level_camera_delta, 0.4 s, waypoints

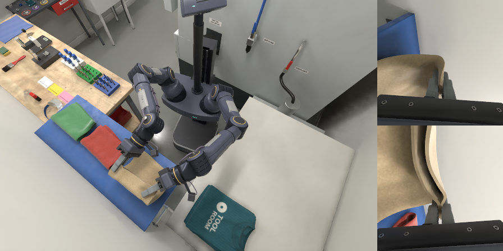R -301 661 128, -64 27 -72, -15 -96 -22, 5. L -176 663 39, -88 24 -42, -16 -96 -22, 6. Base. Camera 2055, -3 91 42, 100 3 0

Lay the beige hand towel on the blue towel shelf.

R500524498509500493495 L499524499510499493495 B500500499
